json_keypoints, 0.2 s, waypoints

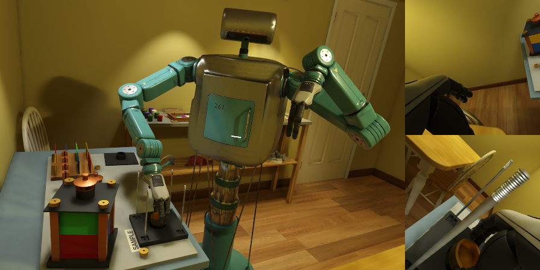R 510 -61 840, 0 0 -100, 64 76 0, 45, tips 15 16 124, 24 76 125, 7 76 125. L 379 285 1188, 0 0 -100, -100 0 0, 96, tips 15 12 123, 21 -106 124, 4 -106 125. Base. Camera 1226 361 1384, -88 -37 -29, -42 90 11
{"right": {"points": [509.7, -61.6, 960.3, 489.0, -85.9, 840.1, 530.7, -36.4, 840.4], "thumb": [15.4, 16.4, 124.2], "index": [23.9, 75.9, 125.4], "middle": [6.5, 76.5, 125.5]}, "left": {"points": [378.8, 285.3, 1307.8, 320.7, 285.3, 1187.8, 436.7, 285.3, 1187.7], "thumb": [15.1, 12.0, 123.1], "index": [21.2, -105.7, 124.2], "middle": [4.1, -106.2, 125.3]}, "base": [0.0, 0.0, 0.000]}

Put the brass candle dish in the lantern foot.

{"right": {"points": [510.0, -62.2, 959.9, 494.1, -80.9, 839.8, 526.5, -42.6, 840.1], "thumb": [16.2, 33.1, 121.2], "index": [22.8, 67.3, 123.9], "middle": [6.5, 66.8, 123.2]}, "left": {"points": [378.4, 285.1, 1307.9, 320.3, 285.1, 1187.9, 436.3, 285.0, 1187.8]}}
